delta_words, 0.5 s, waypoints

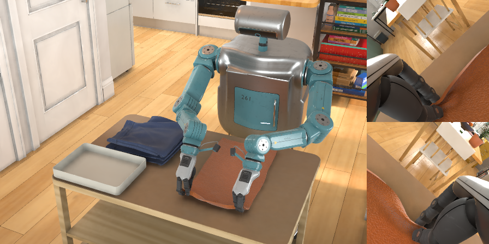R 9 1001 1342, 0 100 -1, -43 -1 -90, 2, tips 15 29 124, 21 45 124, 4 47 125. L 188 1001 1259, 0 100 -1, 42 1 91, 2, tips 15 -31 125, 21 -47 125, 5 -47 126. Base. Camera 1829, 0 47 88, 100 0 0

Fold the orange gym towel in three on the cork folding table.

R right 8 up 41 away 18 tipnear 9 ccw 1 tipleft 1 close 2t501515496i499494497m500496498 L right 9 up 42 away 18 tipnear 6 tipleft 6 close 2t502483495i498508497m500506497 B500500500
